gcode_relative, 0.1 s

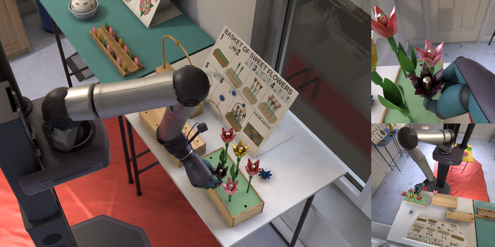R 463 -161 911, 61 -8 -78, -17 -99 -3, 2, tips 15 33 125, 16 57 126, 6 44 70, -10 41 63, -22 39 57. Base. Camera 10 -904 2284, 26 57 -78, 91 -41 0

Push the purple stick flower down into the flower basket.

G91 G1 X-4.2 Y0.8 Z1.0 A0.0 B0.0 C0.0 S4.4
M100 (thumb) 0.0 -2.0 0.1
M100 (index) -0.1 3.3 0.2
